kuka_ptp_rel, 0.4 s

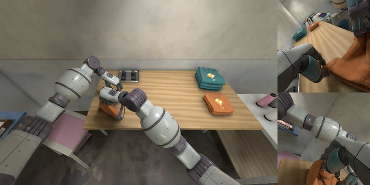R joints 42 12 -42 117 32 -56 -5, 585 205 152, 27 42 -87, 46 74 49, 0, tips 20 47 154, 31 65 156, 7 63 153. L joints 65 32 -36 79 82 -88 -68, 743 179 70, 0 -1 -100, 8 100 -1, 3, tips 23 -49 151, 31 -73 154, 6 -71 153. Torso joints 489. Base. Head 0 48. Camera 189 0 672, 67 0 -74, 0 -100 0

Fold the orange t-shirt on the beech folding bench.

R: PTP_REL {A1 1.63, A2 0.42, A3 -0.02, A4 1.99, A5 -1.80, A6 -3.14, A7 3.97}
L: PTP_REL {A1 2.05, A2 -0.16, A3 1.92, A4 0.53, A5 0.19, A6 0.33, A7 5.93}
L: GRIP(0.0)
